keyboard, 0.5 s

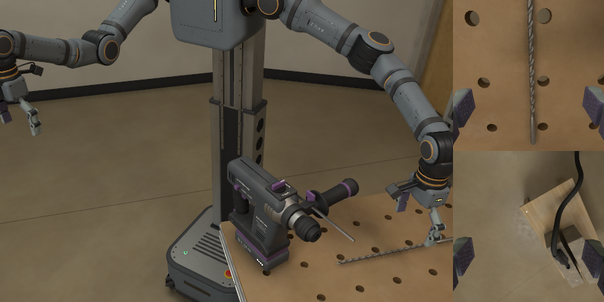R -528 561 916, 0 100 0, 86 0 -51, 106. L 446 717 715, 0 100 0, -24 0 97, 106. Camera 802, 0 57 82, 100 0 0

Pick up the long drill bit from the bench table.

L> a2 f27 w3 x54
